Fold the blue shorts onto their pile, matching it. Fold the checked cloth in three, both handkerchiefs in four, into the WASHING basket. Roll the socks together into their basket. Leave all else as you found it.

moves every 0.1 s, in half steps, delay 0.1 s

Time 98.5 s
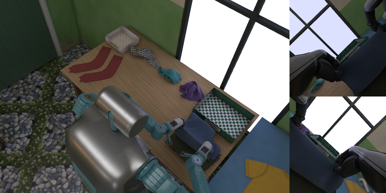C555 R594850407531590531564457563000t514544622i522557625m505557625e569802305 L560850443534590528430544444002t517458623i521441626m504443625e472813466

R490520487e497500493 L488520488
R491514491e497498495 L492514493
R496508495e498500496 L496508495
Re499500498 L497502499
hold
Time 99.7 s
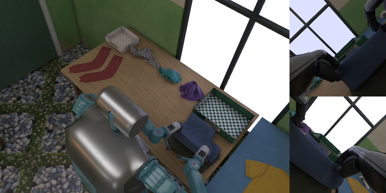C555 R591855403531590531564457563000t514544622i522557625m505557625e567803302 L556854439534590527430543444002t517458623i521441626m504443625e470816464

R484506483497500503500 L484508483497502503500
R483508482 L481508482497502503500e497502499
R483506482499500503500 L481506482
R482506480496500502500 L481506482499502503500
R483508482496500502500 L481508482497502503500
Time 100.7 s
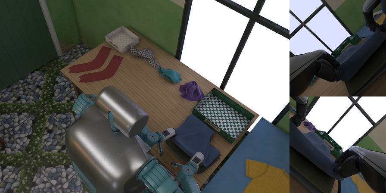C555 R582858394527592527566462565000t514544622i522557625m505557625e564800296 L547858430530593523426538445002t517458623i521441626m504443625e468820462

hold
R498502496
hold
hold
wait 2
R499502498 L499504498
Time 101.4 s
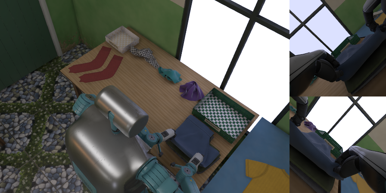C555 R581859393527592527566462565000t514544622i522557625m505557625e564800295 L546858429530593523426538445002t517458623i521441626m504443625e467820462

R498508496 L497508497
R497514495 L496514495
R496516495 L494518496
R496518495 L494520496e499502498
R495522494 L494520496
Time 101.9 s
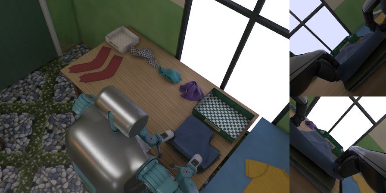C555 R580862392527592527566462565000t514544622i522557625m505557625e563801295 L545862428530593522426538444002t517458623i521441626m504443625e466821461

R496524495 L496520495
R496522495 L496522495
R498522496 L497522497
R498522496 L497522499
R499522498e500506504 L497522499
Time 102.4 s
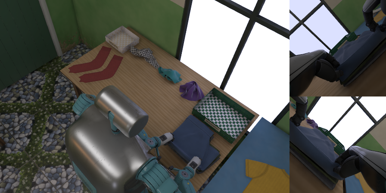C555 R579868391527592527566462565000t514544622i522557625m505557625e561804295 L544868427530593522426538444002t517458623i521441626m504443625e465823459

R499520498 L500520500
R500516500 L500518500
R500514500 L498516501
hold
R503508501499500503500
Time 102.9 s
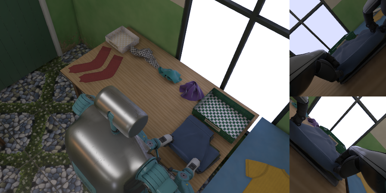C555 R579871391527592527566462565000t514544622i522557625m505557625e560805296 L544871426531592522426538445002t517458623i521441626m504443625e465824458

L500510504
hold
R501504502
Rt506529484i497478490m500488494 Lt503469483i498525488m501512494
Rt505523489i498482492m500490495 Lt501475489i499520492m501509496
Rt504519492i498485494m500492496 Lt501478491i498518493m500508497
Rt503513495i497489496m500494498 L499508503499500503500t499484494i497514495m500506498
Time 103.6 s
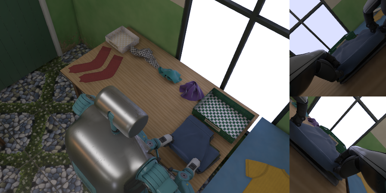C555 R579871391527593526566462565000t515543623i525556625m505557625e561805296 L544871427531592522426538444002t518459623i522441626m505443625e465824458

Rt501502499i496497499m499499499 Lt498497498i498506498m500502499
R501502502498500501500t501491501i498503500m499503500 L497506503500500504500t498507501i501499500m500497500
Rt501492501m500502500 Li501500500m500498500
R501500502499500503500t501489501i499507500m500507500 L499504503499500503500t497509500i501495499m500493500
R498500501i499505501m500505501 Lt498505500i500498499m500496500
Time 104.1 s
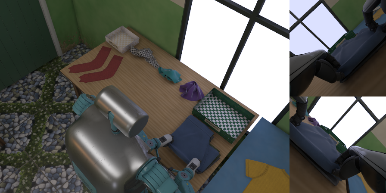C555 R579872391526593525566464565011t515534624i521560625m504559625e561805296 L544872427529593522425536444012t516467625i521440626m504440625e465824458

Rt500492500i499507500m500510500 L500500500498500501500t498509499i500493499m500491500
R500498500498500501500t500498500i500502500m500506500 Lt499506500m500494500
Rt500496500i500505500m500508500 L502498499498500501500t500506500i500491500m500492500
R500498500498500501500t500498500i501503500m500502500 L502498499499500503500t501502500i500495500m500497500
R500496500497500503500t500495500i500506500m500503500 L500496500499500503500t501503500i500496500m500497500
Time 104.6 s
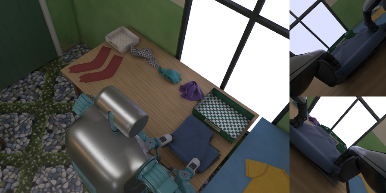C555 R579871391525594524567465566027t515526624i521567625m504570625e561805296 L544871427528594521425535444031t515476624i521430625m504430625e465824458

R501492502495500504500t500497500i500503500m500500501 L500492500497500503500t500503500i500498500m500498500
R501482502494500507500t500494500i500506500m500504500 L501482502494500507500t500504500i500497500m500496500
R499470503491500509500t500497500i500502500m500502500 L501468502492500510500t500503500i500497500e511484515
R500460504491500509500t500495500i500505500m500505500 L500460504492500512500t500504500i500496500m500496500e513480518
R499456507492498510500t500498500i500502500m500502500 L499456507492500512500e511482519
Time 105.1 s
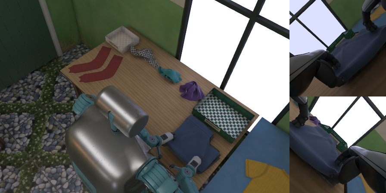C555 R579865391519596519569473568037t515521624i521573625m504573625e565800297 L544865427521596516423526442039t515480624i521426625m504426625e467821461

R499454512492500510500t500496500i500504500m500504500 L496456515492500510500t500503500i500497500m500497500
R498454519491500509500t500498500i500502500m500502500 L493454523493500510500t500503500m500497500
R496452528491500509500t500497500i500503500m500503500 L491452533493500510500i500498500
R495450533491500509500 L488450541493500510500t500503500i500498500m500498500
R497450537493500508500t500497500i500502500m500502500 L487450548493500510500
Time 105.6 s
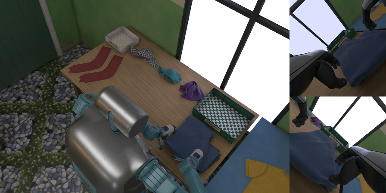C555 R578853396510599511570485569046t515517624i521577625m504577625e570798302 L541853434512599509421515441047t515484624i522422625m504422625e466816469

R498454538494498507500i500502500m500502500 L485454549494500507500m500499500e488470541
R498462534494500505500 L488462541496500506500
R498470525495500504500 L491472533496500506500
R498484514 L495484518
L498494505
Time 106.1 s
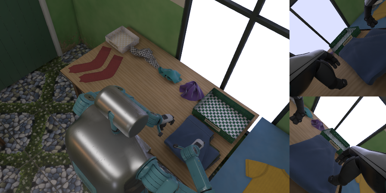C555 R577844404506600506571491570049t514515624i521579625m504579625e573800311 L538844443507600505420508441049t515485624i522422625m504421625e463811477

L500500500
hold
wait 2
R506490508 L501490513501500497500
R510478517501498497500 L501478526
R513464529503496497500 L502464543503502497500
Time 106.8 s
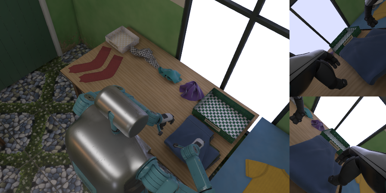C555 R577842405506600507570491570049t514515624i521579625m504579625e574801313 L538842445508600506420510441049t515485624i522422625m504421625e462810478

R517456536505496496500t501500500i500499500m500499500 L505456553505502496500m500501500
R521448541505496496500e519490535 L506450561504502494500
R522446543505494496500t501501500e519486537 L505446564504502494500t501499500i500500501m500500501
R523444545506494495500t500501500 L505444568504504494500m500501500
R523442545506494495500 L505442568504504494500m500501500
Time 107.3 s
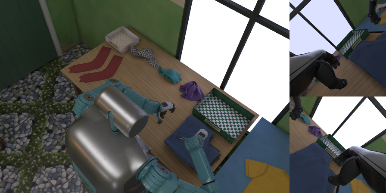C555 R583830415510599511567486573048t515515624i521578625m504578625e578798322 L540830460513599509420515443049t515485624i522421625m504421626e456802487

R523442545506494495500 L504442566504502494500t500499500i500501500
R523444545506494495500 L504444566504502494500e476462529
R523444545506494495500t500501500i500499500m500499500 L505444568504502494500e476458529
R525444544505494496500t500501500i500499500 L505444568505502496500
R521448541505496496500t500504500i500497500m500498500 L503446565505502496500t500496500i500503500m500501500
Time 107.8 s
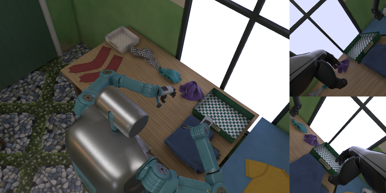C555 R589814427513598517562479576047t515516624i521578625m504578625e582795333 L541814478518598512419521445047t515484624i521422625m504422625e450791494

R519452537505496496500t500501500i500499500m500499500 L503452558504502494500t500499500i500501500
R516460530505496496500 L503462545502502495500
R513472523 L502472532503502497500
R506486513502498499500t500499500 L501484517
L501496506
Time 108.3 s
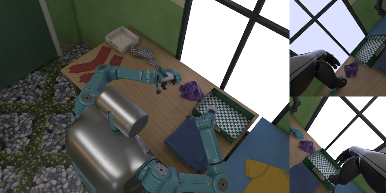C555 R593804436515597520559475577044t515517624i521577625m504577625e583792340 L542804491522597514419526448045t515483624i521423625m504423625e446787497

hold
hold
hold
hold
R500508500e498512501 L500508500e503516497
R500522500e498534505 L500522500e506542495
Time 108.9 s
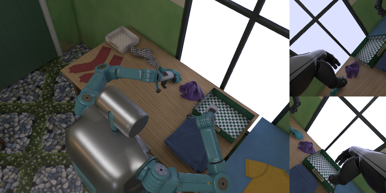C555 R593804436515597521558474577045t515517624i521577625m504577625e583792340 L542804491522597514419526448045t515483624i521423625m504423625e446787497

R501536502e498554510 L501536502498500501500e510564493
R503548501e498566510 L501548502e510574493
R503556501e497570508 L503556501e510576493
R500554500e497566508 L502554499e509572496
R500546500e500558509 L500546500e510564498
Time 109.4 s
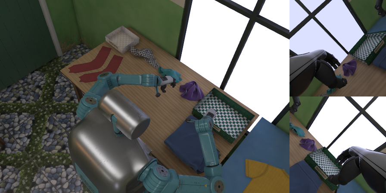C555 R594817436515597520558475577045t515517624i521577625m504577625e582809342 L542817491521597513419525448045t515483624i521423625m504423625e449807495

R500540500e502554510 L500540500e511558499
R500542500e502554510 L500542500e511558499
R500542500e504554509 L500540500e511558499
R500542500e504554509 L500542500e511560499
R500542500e502556510 L500544500e511560499
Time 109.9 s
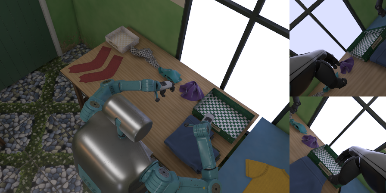C555 R594829436515597521558474577045t515517624i521577625m504577625e583824344 L542828491522597513419525448045t515483624i521423625m504423625e451823495

R500542500e502556510 L500544500e511560499
R500540500e503554512 L500540500e513560499
R500536500e504554514 L500534500e517558499
R498528501e506552517 L500528500e520556500
R497516499e503538516 L499516498e518542496
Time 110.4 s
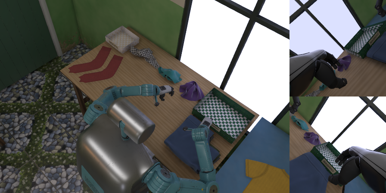C555 R594838436515597521558474577045t515517624i521577625m504577625e583836346 L542838491522597513419525448045t515483624i521423625m504423625e454836495

R499504498e500518509 L499502498502500499500e511522495
R499498498 Le502506495
hold
R501502502500500500500
R501502502
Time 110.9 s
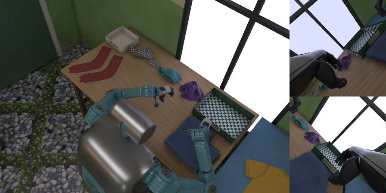C555 R593839436515597521558474577045t515517624i521577625m504577625e584841349 L542839491522596514419526448045t515483624i521423625m504423625e457841494

B500501500
B501506500
B502514501
B502521502
L497502503 B503528502
